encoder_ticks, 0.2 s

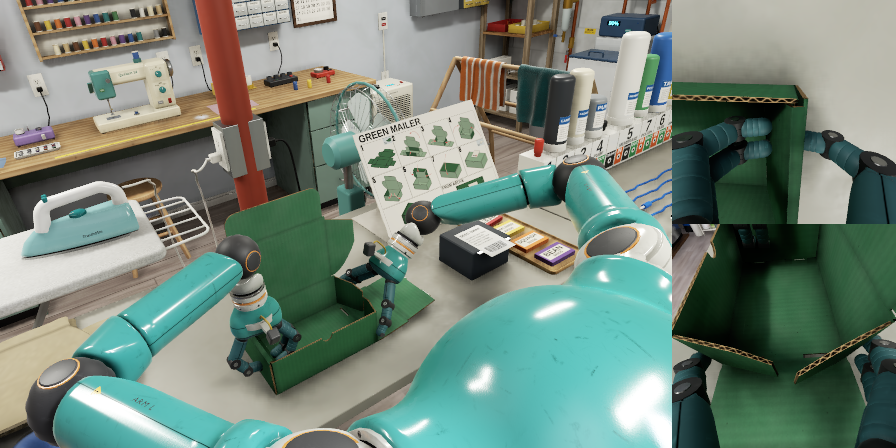R joints 85 75 -73 101 131 -41 24, 515 -117 30, 5 76 -64, 100 -7 -1, 126, tips 0 -83 141, 12 83 142, -12 81 143. L joints 99 52 -67 100 89 -90 -26, 495 102 36, -5 -3 -100, 9 100 -3, 21, tips 0 20 129, 12 -19 129, -12 -18 129. Torso joints 395. Base. Camera -115 323 674, 73 -47 -49, -59 -80 -9
3019,2898,1215,3199,3541,1580,2323,126,0,-83,141,12,83,142,-12,81,143,3171,2643,1284,3185,3059,1019,1749,21,0,20,129,12,-19,129,-12,-18,129,395,0,0,2048

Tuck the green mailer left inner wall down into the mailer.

3020,2896,1214,3198,3539,1583,2327,126,0,-80,142,12,80,143,-12,81,142,3175,2633,1273,3186,3050,1009,1755,23,0,21,128,12,-20,129,-12,-19,129,395,0,0,2048
